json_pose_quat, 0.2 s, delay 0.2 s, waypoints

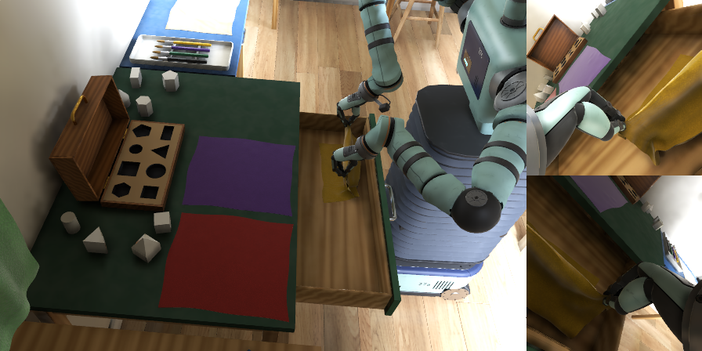R 420 10 803, -9 0 -100, 99 -12 -9, 0, tips 13 31 104, 18 39 104, 3 37 104. L 449 215 804, -9 1 -100, -99 12 9, 0, tips 13 -29 103, 18 -38 104, 4 -33 102. Base. Camera 681 1032 1728, -1 -65 -76, -100 -4 5
{"right": {"position": [0.420, 0.010, 0.803], "rotation": [0.032, -0.749, -0.661, 0.033], "gripper": 0.000, "thumb": [0.013, 0.031, 0.104], "index": [0.018, 0.039, 0.104], "middle": [0.003, 0.037, 0.104]}, "left": {"position": [0.449, 0.215, 0.804], "rotation": [0.030, 0.663, -0.748, -0.032], "gripper": 0.000, "thumb": [0.013, -0.029, 0.103], "index": [0.018, -0.038, 0.104], "middle": [0.004, -0.033, 0.102]}, "base": [0.000, 0.000, 0.000]}

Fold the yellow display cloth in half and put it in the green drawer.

{"right": {"position": [0.415, 0.020, 0.838], "rotation": [0.090, -0.722, -0.681, 0.085], "thumb": [0.019, 0.070, 0.078], "index": [0.014, 0.012, 0.086], "middle": [0.006, 0.023, 0.095]}, "left": {"position": [0.423, 0.229, 0.839], "rotation": [0.086, 0.682, -0.721, -0.088], "thumb": [0.019, -0.067, 0.080], "index": [0.013, -0.011, 0.085], "middle": [0.005, -0.024, 0.097]}, "base": [0.000, -0.001, 0.000]}
